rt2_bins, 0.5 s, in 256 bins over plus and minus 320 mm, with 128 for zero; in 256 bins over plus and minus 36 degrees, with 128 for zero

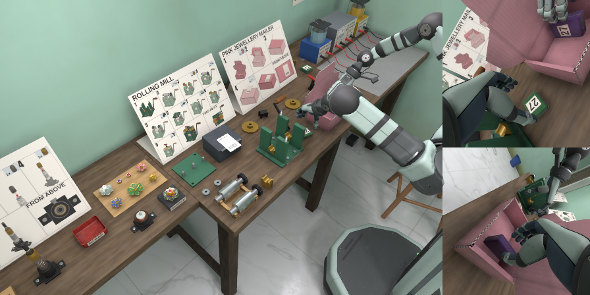R 549 -184 78, 22 -1 -97, 9 100 1, 35, tips 13 15 104, 18 63 105, 3 63 105, -10 64 102. L 553 23 75, 0 0 -100, -95 33 0, 72, tips 13 3 104, 18 -82 105, 3 -82 105, -10 -82 102. Base. Camera 81 990 996, 50 -48 -72, -71 -70 -2

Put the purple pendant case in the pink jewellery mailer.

0 128 129 126 127 127 134 141 128 128 128 128 128 128 128 128 128 128 128 128 128 128 128 128 128 128 29 128 128 128 128 128 128 128 128 128 128 128 128 128 128 128
